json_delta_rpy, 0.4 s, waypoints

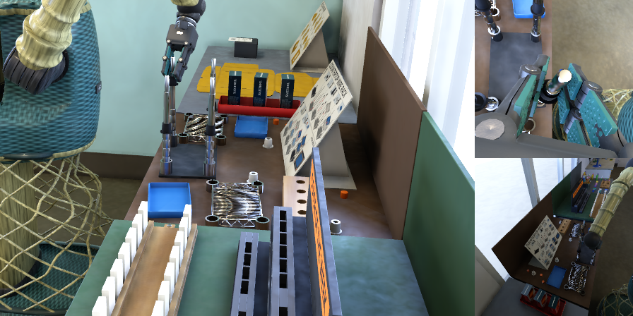R 457 -125 245, -15 -64 -75, -97 23 0, 24. Base. Camera 747 -2013 753, -4 93 -38, 100 6 5

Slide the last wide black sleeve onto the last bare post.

{"arm": {"position": {"x": 0.7, "y": 0.5, "z": -62.7}, "rotation": {"roll": 0.2, "pitch": -0.1, "yaw": 0.1}, "grip": 0.16}}
